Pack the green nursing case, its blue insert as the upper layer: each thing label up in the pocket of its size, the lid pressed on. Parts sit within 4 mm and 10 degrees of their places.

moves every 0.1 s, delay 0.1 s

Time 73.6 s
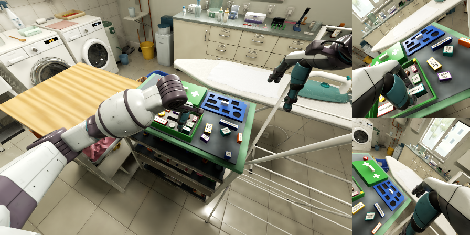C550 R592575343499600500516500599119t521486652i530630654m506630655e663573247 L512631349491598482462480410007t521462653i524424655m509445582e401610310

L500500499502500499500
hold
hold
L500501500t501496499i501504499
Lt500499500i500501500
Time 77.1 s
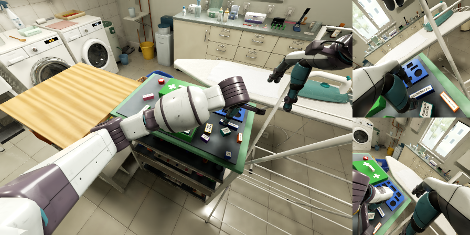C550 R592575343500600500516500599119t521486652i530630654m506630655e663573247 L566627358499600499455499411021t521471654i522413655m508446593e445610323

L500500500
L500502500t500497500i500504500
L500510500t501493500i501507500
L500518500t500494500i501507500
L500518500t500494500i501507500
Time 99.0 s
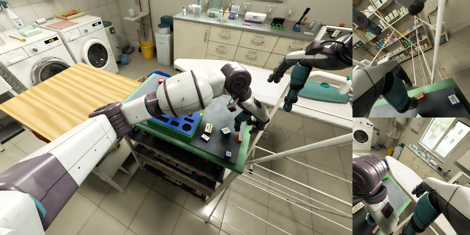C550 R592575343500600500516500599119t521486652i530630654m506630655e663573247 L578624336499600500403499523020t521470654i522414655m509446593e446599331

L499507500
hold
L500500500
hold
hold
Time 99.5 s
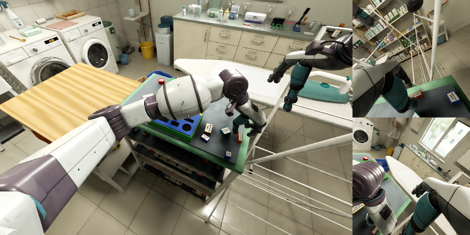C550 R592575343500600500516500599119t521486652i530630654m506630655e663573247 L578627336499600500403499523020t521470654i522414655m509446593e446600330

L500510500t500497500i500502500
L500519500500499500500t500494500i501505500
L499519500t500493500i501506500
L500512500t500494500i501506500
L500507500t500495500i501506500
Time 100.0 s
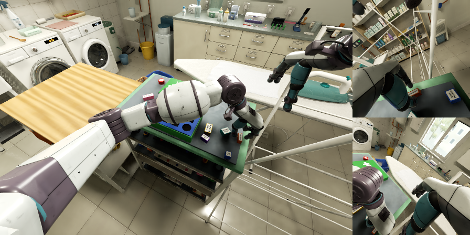C550 R592575343500600500516500599119t521486652i530630654m506630655e663573247 L578633336499600500402499522013t522465654i523418655m509446593e445603328

L500503500t500495500i501506500
Lt499495500i500506500
Lt500495500i500505500
L500501500t500498499i500502499
L500500500t501494498i501506498m500500498
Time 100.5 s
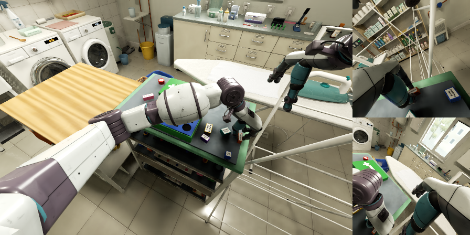C550 R592575343500600500516500599119t521486652i530630654m506630655e663573247 L578634336499600500402499522003t521459654i524425656m509446593e445604328

L500492500t501490497i502509497m500501496
L498482501500499500500t501489497i502511497
L493472502501495500500m500500496
L486466504502490500500m500500496
L474467507503483499500m500500496
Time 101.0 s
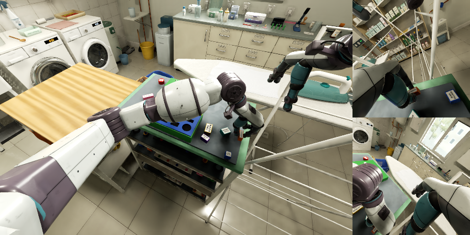C550 R592576343499600500516500599119t521486652i530630654m506630655e663573247 L576627336499600501402499519001t521458653i524426655m509446589e444601329

L464474510504477499500m500500496
L454486513506470498500
L448495514507465497500m500500496
L445500515507462496500
L445501515508462495500m500499497
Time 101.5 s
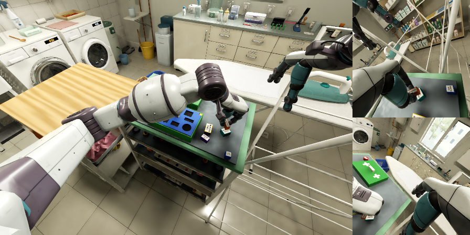C550 R592576343499600500516500599119t521486652i530630654m506630655e663573247 L556616343501600509404503471001t521458653i524426655m509446583e423601326

L445501515508463495500
L448502515507465494500e470515475
L455503513506469495500m500499499e477513478
L464505510505475496500e484512482
L476506507504483497500
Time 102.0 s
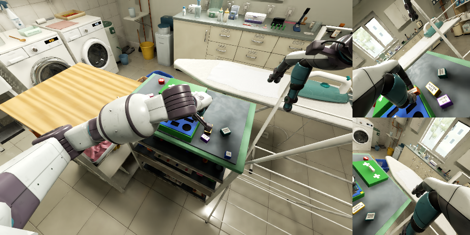C550 R592575343499600500516500599119t521486652i530630654m506630655e663573247 L527616352503598522444520419002t521458653i524426655m509445579e403610312

L486507504503490499500
L494504502
hold
hold
hold
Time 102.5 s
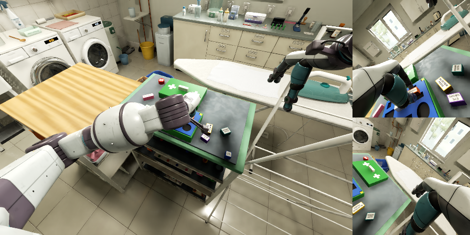C550 R592575343499600500516500599119t521486652i530630654m506630655e663573247 L520618354502596526460525412002t521458653i524427655m509444579e400613308

L500505500500499501500
L500510500t502492498i501508498
L500510500t502493498i501507498
L500507500
L502503499t501494498i501506498
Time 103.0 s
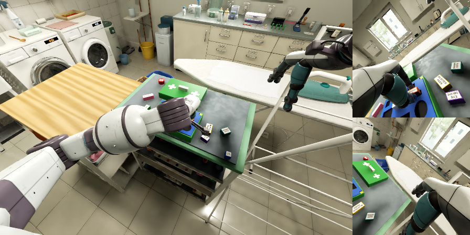C550 R592575343500600500516500599119t521486652i530630654m506630655e663573247 L520621355501596526460524411002t522458653i524426655m509444579e400614307

L502501499499500498500i500506498m500500501
L499501500497500494500
L496502501495500490500t500495499m500501502
L496501501496500492500
L497501500498500497500t501495499i501505499e494497498
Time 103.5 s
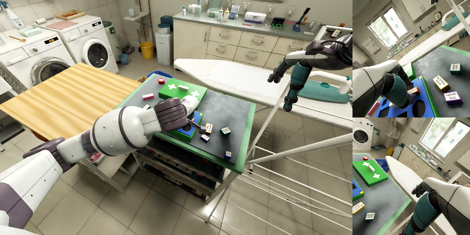C550 R592575343499600500516500599119t521486652i530630654m506630655e663573247 L520623354508597522462524410002t522458653i524426655m509444580e397615303

L500501502494500503500
L503502505488500506500m500500501
L504501506486500507500
L503501506487500507500m500500501
L501499504492500504500m500500501
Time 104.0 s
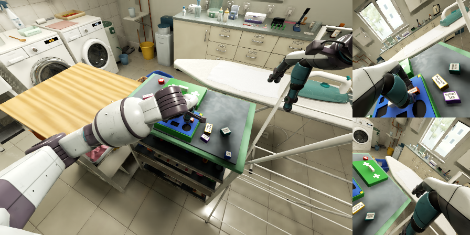C550 R592575343500600500516500599119t521486652i530630654m506630655e663573247 L520624355504600507462508408002t522458653i524426655m509445582e401613308

hold
hold
hold
Lt500497499i500504499
L501502500t500499500i500501500
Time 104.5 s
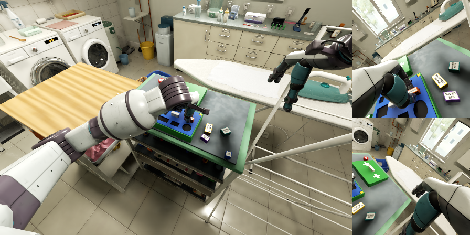C550 R592575343500600500516500599119t521486652i530630654m506630655e663573247 L520623356500600500462500408002t522458653i524426655m509445582e404611311

Lt500501500i500499500
L500500500499500500500
Lt500501500i500499500
L500498500t500501500i500499500
L500497500t501503500i500497500
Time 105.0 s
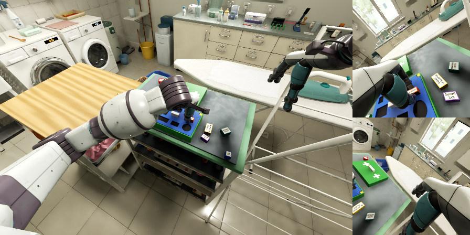C550 R592575343500600500516500599119t521486652i530630654m506630655e663573247 L520623356500600499462499408004t521460653i524424656m509445583e404612311

L500495500t500506500i499494500m500500503
L501494499t500509500i499491500m500499504
L505494498500502500500t499510500i498490499m500498505
L514494497500508500500t500511500i499490499m500500503
L525495495500514500500t500511500i498490500m500500503
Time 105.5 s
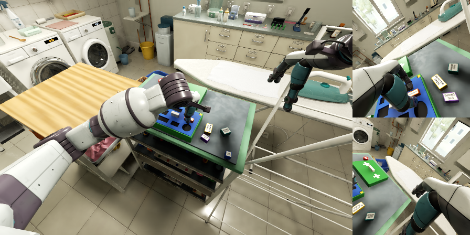C550 R592575343500600500516500599119t521486652i530630654m506630655e663573247 L521621355500600499460499408019t521469653i523415655m509444587e405611312

L539497491500520500500t500509500i499491500m500500502e520494514
L550500488500526500500m500500502e526494516
L556501487500530500500m500501504e532494517
L558503486500531499500e536495515
L552508488500527498500
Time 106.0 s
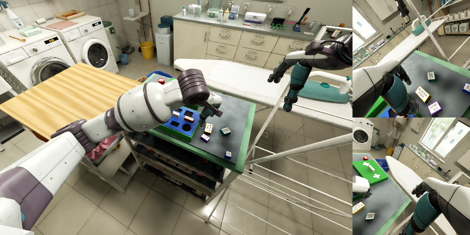C550 R592575343500600500516500599119t521486652i530630654m506630655e663573247 L543620350498600500427499432036t521481653i521403655m509445591e418608320

L542513490500522498500
L528515493499515499500
L516512496499509499500
L507507498500505499500
hold
